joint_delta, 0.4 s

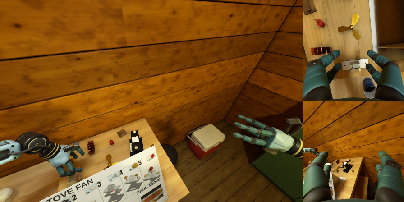R joints -15 35 38 112 -62 73 -131, 437 -327 370, 60 80 -7, 73 -58 -37, 112, tips 19 -66 131, 19 66 131, -19 66 131, -19 -66 131. L joints 42 102 -71 121 -84 51 -142, 334 381 155, 10 -24 -97, -92 -39 0, 62, tips 19 39 131, 19 -39 131, -19 -39 131, -19 39 131. Torso joints 851. Base. Camera 137 6 714, 78 5 -62, 7 -100 0

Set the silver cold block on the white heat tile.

R501501499499499499500500 L494534354390626367313501t500500500i500499500m500500500r500500500 B500500500
